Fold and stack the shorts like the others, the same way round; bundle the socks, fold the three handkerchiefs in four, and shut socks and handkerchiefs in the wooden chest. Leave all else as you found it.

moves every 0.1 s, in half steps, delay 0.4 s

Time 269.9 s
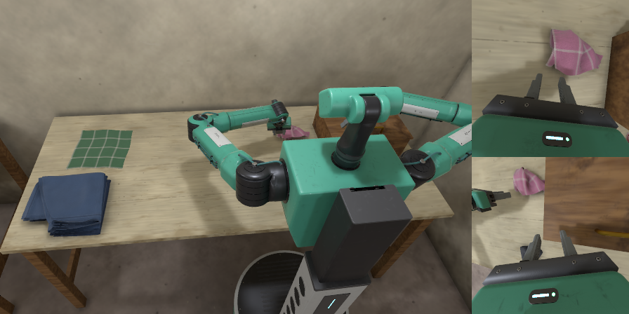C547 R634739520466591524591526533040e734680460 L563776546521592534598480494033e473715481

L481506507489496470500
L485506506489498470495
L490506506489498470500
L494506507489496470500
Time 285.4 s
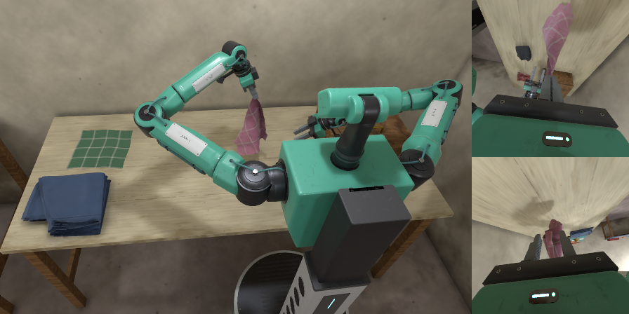C547 R574744504424565508489500401037e704677494 L529696512542591505488500599002e440678453

R479500484500530500500
R480502486500530500500
R480502486500530500500
R480502488501530502500
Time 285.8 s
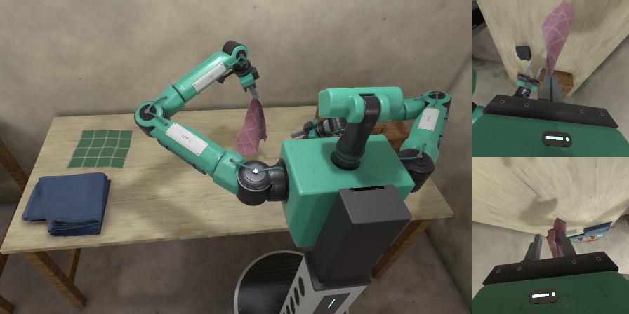C547 R570745500428565525467500405037e700692497 L529697512542591505488500599002e440678453

R481502490501530502497
R481502490502530499500e435530525
R482502492502528499500e431522522
R483502494500528500500e430520518
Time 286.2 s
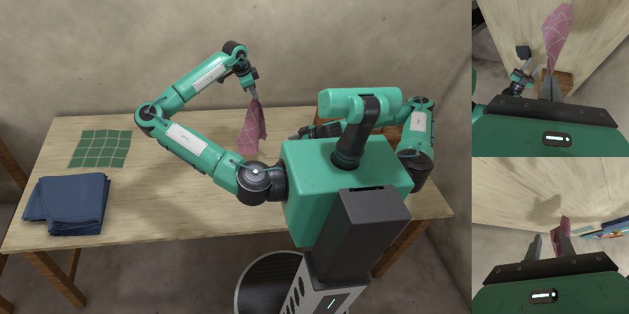C547 R565746498435565540447500415037e689702502 L529696512542591505488500599002e440678453

R483504494500530500500
R481502496505526502500
R480500499510518505500
R481500501511514506500
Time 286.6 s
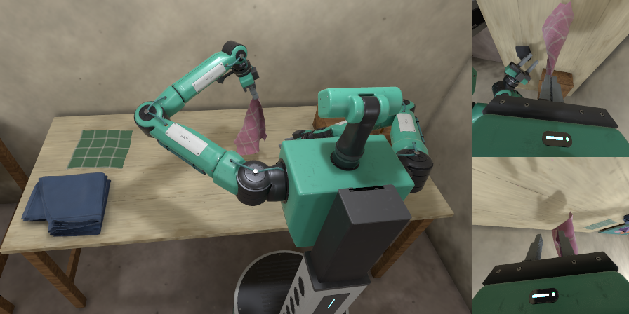C547 R561746497445564554430500429034e675708506 L529697512542591505488500599002e440678453

R482500503511514506500e449476513
R482502503513514506500e435416527
R481500507514514508500e424386525
R482502509512514508500e419400512
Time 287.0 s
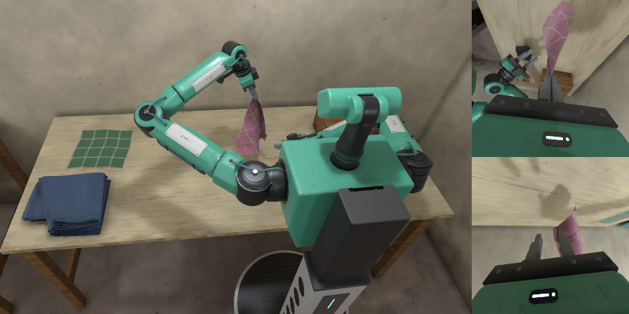C547 R557747497452560564420501440034e665713508 L529697512542591505488500599002e440678453

R483500511511514506500e422422504
R483500511513512506500e428444497
R483502513513514506500e437460496
R483502513512514508500e441478492
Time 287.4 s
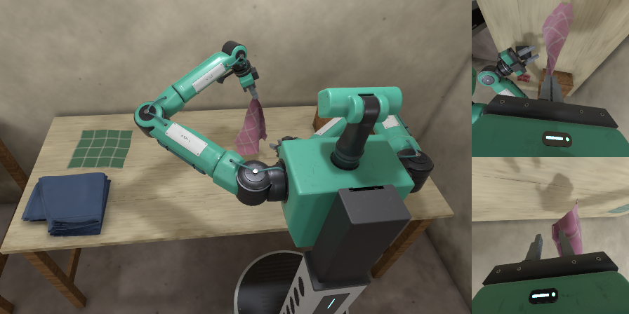C547 R553747498456552574414501448034e650700512 L529697512542591505488500599002e440678453

R484502515512514508500e448484492
R489500511508510505500e466494494
Re486500497
hold
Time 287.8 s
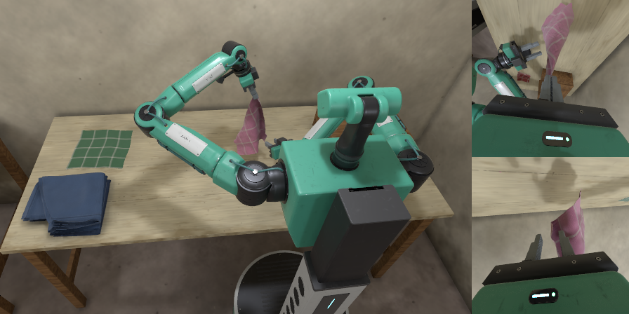C547 R548748501462543582410501457034e634686512 L529696512542591505488500599002e440678453

hold
hold
hold
hold
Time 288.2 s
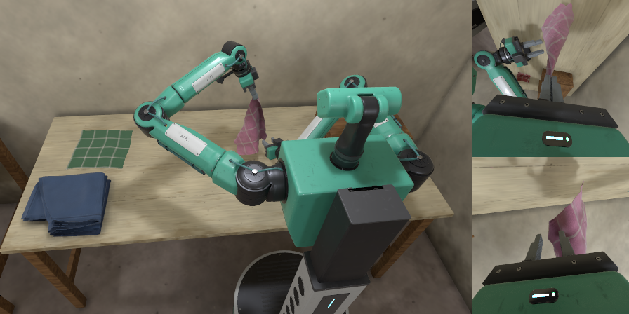C547 R546749503465537586407500463034e626685510 L529696512542591505488500599002e440678453

R504500499
hold
R504498499
hold
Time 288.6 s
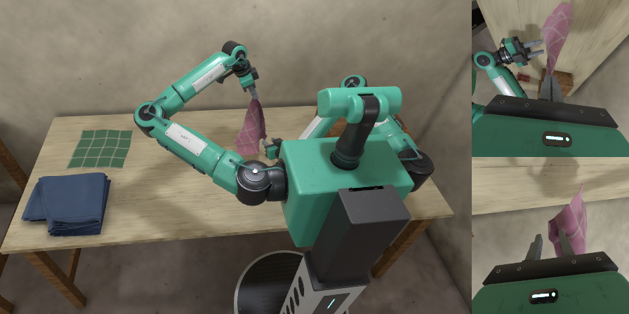C547 R546749503465537586407500463034e626685510 L529697512542591505488500599002e440678453

hold
hold
hold
R494506511e497498499
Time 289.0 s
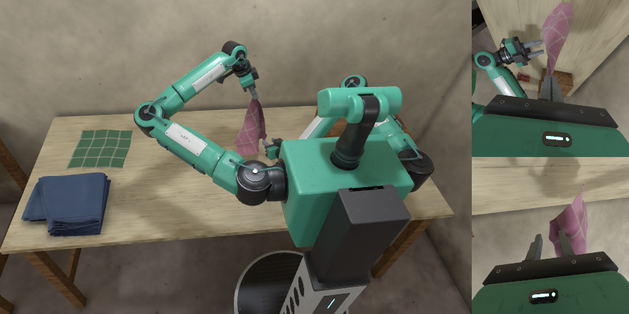C547 R546749503465537586407500463034e626685511 L529697512542591505488500599002e440678453

R486514525e493490498
R485516529e493490498
R486512525e496494500
R488512520e496498500
R492510518e495502498
